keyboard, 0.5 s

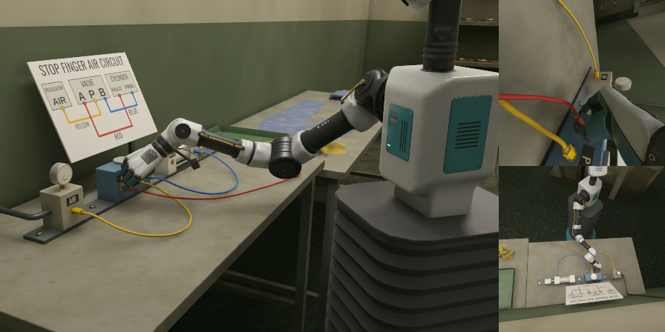R -340 497 1280, -60 75 28, -40 2 -91, 2, tips 17 35 124, 17 59 125, 7 45 63, -10 43 57, -22 41 51. Base. Camera 557, 1 31 95, 100 -3 0

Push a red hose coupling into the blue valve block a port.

> a6 r2 w4 k1 l1 x2 thumb 0 0 -1 index 0 -1 -2 middle 0 0 -1 ring -1 0 -1
